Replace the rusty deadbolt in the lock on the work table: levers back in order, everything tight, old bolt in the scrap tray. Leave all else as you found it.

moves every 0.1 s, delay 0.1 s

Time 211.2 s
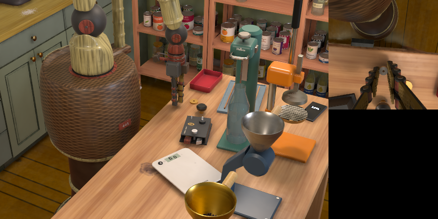C533 R509776696499600500543501590018e479607697

R499506500
R498501500500500499500
hold
hold
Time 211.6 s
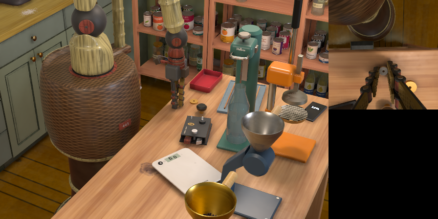C533 R510778696500600500546500589018e480608697

R499499500
hold
hold
hold
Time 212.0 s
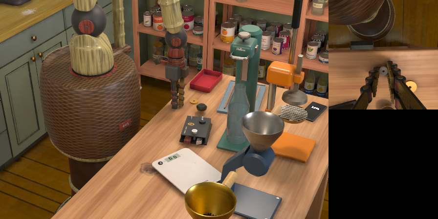C533 R510778696500600500546500589018e480608697

hold
hold
hold
hold
R499498500500500500513
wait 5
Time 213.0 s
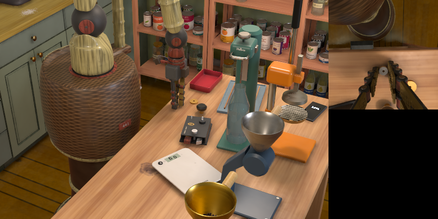C533 R510778696500600500546500589030e480608697

hold
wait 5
R498491501
R498484500500502500500
R499475499500511500500
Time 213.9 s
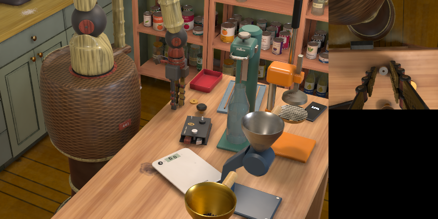C533 R510776696500600500546500589031e477606698

R499472497501521500500
R501468492501532500500
R503468486500539500500
R505473477500544500500
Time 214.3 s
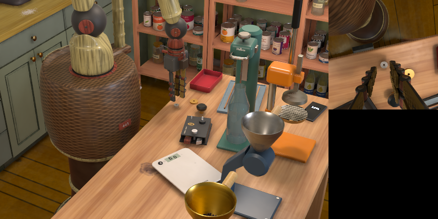C533 R510765694500600500573499569031e467598696

R506481470500547500500
R508489465500550500500
R509494464500552501500
R509497463500554501500
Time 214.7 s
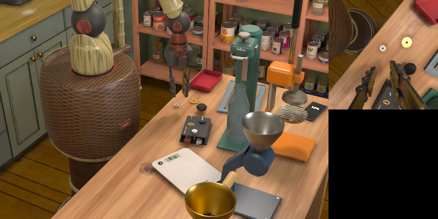C533 R513758682500600501600500508031e464597691

R509499463499555500500
R508499463499556500500
R507499463499555500500
R509499463499554500500
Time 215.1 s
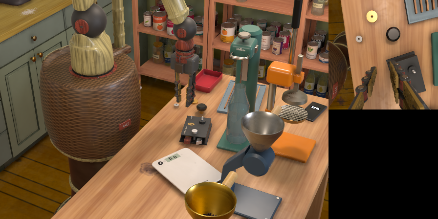C533 R517758667500600501576501435031e468598684

R509499463499551500500
R509499463499548500500
R509500463499546500500
R508503464499544500500
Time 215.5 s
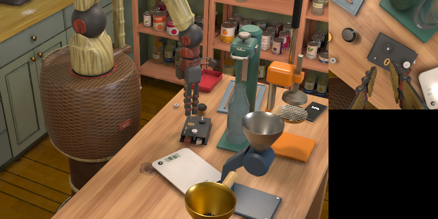C533 R521758652500600501515501401031e471601677

R507506467499540500500
R505512475499528499500
R503517485499515499500
R500513495499506500500
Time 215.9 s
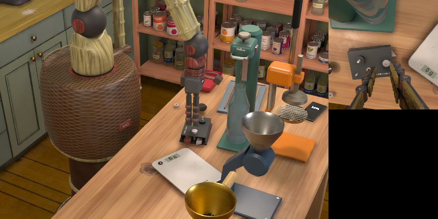C533 R524762640500600501467501405031e476605670

hold
R499498500
hold
R499500500
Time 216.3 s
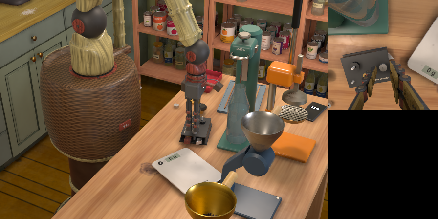C533 R524764639499600500465500407031e477606669

R499505500
R498510501
R498511501
R498508501
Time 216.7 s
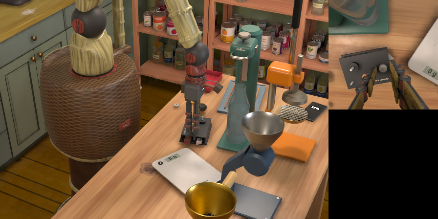C533 R524767639499600500465500406031e479608668

R499504500
hold
hold
R498498500500500499480
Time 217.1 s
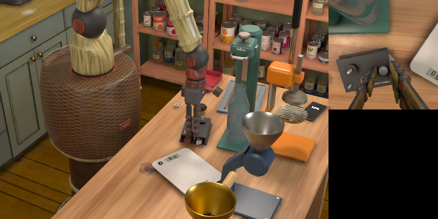C533 R525769639499600500465500406031e480609668

hold
hold
hold
hold
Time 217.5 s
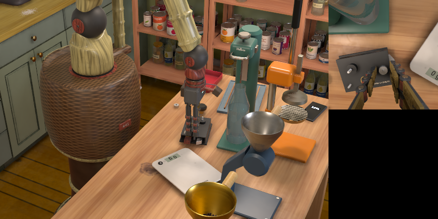C533 R524769639500600500465500406027e480609668

hold
hold
hold
hold
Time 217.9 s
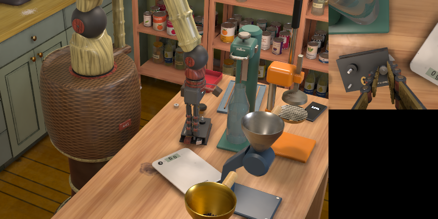C533 R524769639500600500465500406018e480609668

R499498500500500500504
hold
hold
hold
hold
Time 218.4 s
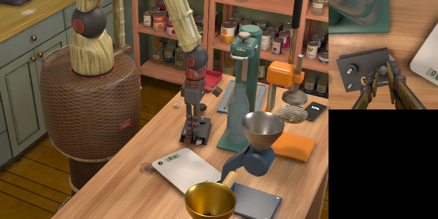C533 R524769639500600500465500406018e480609668

hold
R499499500500496500500
R499500500500491500500
R499500500500485500500
R498501500500478500500
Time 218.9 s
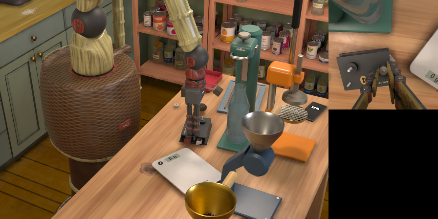C533 R525769639500600500475500403018e480609667

R498501500500468500500
R498501500500461500500
R498501500499465500500
R498500500499473500500
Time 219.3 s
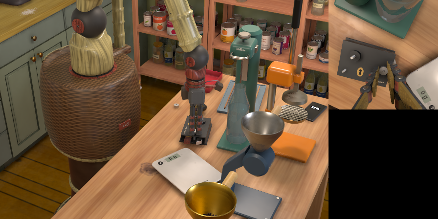C533 R525769639500600500521500402018e480609667

R498500500500479500500
R498500500500480500500
R498500500500480500500
R498499500500477500500
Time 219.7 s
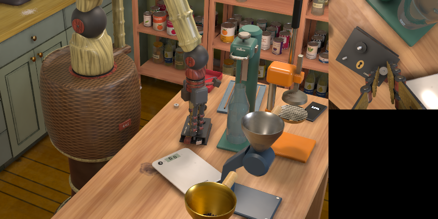C533 R524769639500600500548500413018e480609668

R498499500500465500500
R498498500500451500500
R499498500500443500500
R499498501499442500500
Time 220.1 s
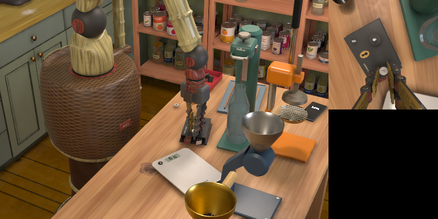C533 R524769639500600500590500457018e480609667

R499498501499442500500
R499498501500442500500
R499498500500442501500
R498498500500442501500
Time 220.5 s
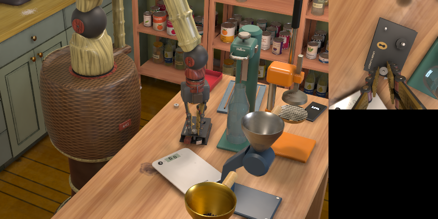C533 R524769639500600500593500536018e480609668

R498498500500442500500
R498498500500442500500
R498498501499442500500
R498498501499443500500
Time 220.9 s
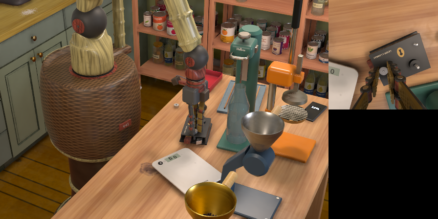C533 R525769639500600500538500593018e480609668

R498498500499443501500
R498498500500442501500
R499498500500442500500
R499498500500442500500
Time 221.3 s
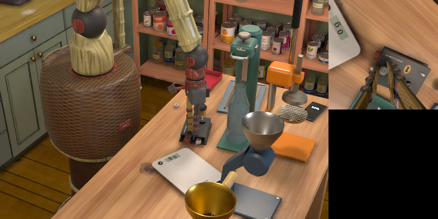C533 R524769639500600500459500591018e480609668

R499498500499442500500
R499498500499442500500
R498498500499442500500
R498498499500443500500
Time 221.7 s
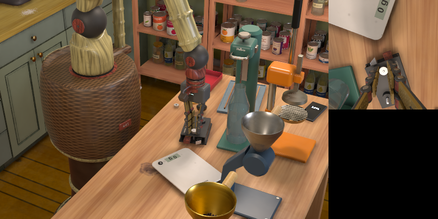C533 R524769639500600500405500533018e480609668

R498498499500443500500
R499498499499442500500
R499498500499442500500
R499498500499446500500
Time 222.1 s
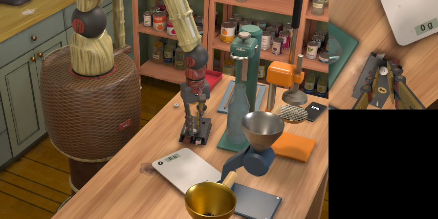C533 R524769639500600500411500454018e480609668

R499498500500465500500
R499498500500485500500
hold
hold
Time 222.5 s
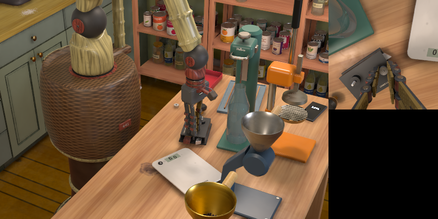C533 R524769639500600500430500428018e480609668

R499498500500501500511
hold
hold
hold
hold
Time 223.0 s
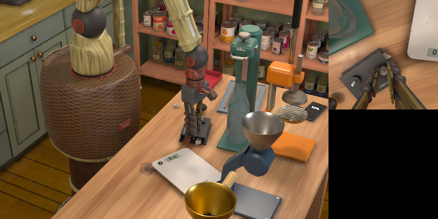C533 R524769639500600500430500429018e480609668

hold
R498499500
hold
R498499500500503500500
